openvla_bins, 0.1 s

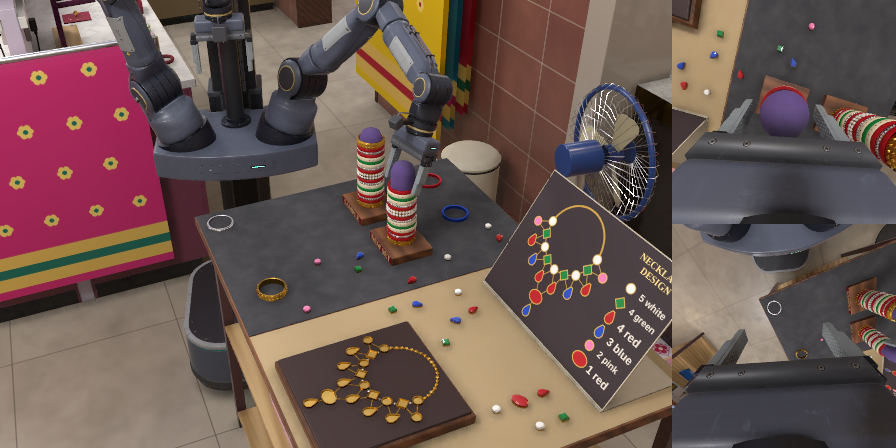R -265 -374 1750, 2 82 57, 100 -7 7, 110. L 156 -99 1714, -26 89 38, -56 -46 69, 87. Base. Camera 1093, -2 -82 -57

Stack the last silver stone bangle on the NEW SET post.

128 128 128 128 128 128 255 130 119 124 128 128 128 202 128 128 128
